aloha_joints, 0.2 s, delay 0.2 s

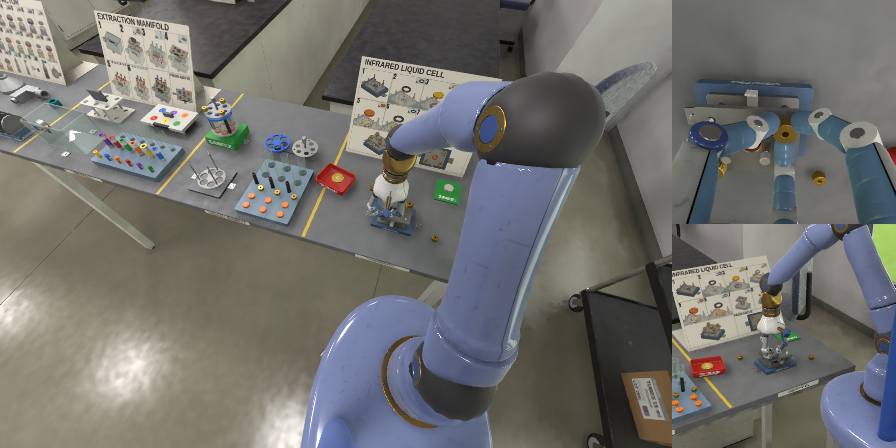R joints -4 27 13 113 -8 42 -34, 467 106 65, -1 0 -100, 57 82 0, 13, tips 0 -13 146, 13 8 146, -13 8 146. Torso joints 528. Base. Camera 8 164 702, 52 10 -85, 18 -98 0
[-0.068, 0.471, 0.222, 1.966, -0.143, 0.728, -0.591, 0.09, 0.000, -0.013, 0.146, 0.013, 0.008, 0.146, -0.013, 0.008, 0.146, 0.528, 0.000, 0.000, 0.000]

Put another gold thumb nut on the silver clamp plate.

[-0.084, 0.467, 0.205, 1.971, -0.134, 0.722, -0.527, 0.13, 0.000, -0.016, 0.146, 0.015, 0.010, 0.147, -0.016, 0.010, 0.147, 0.528, 0.000, 0.000, 0.000]
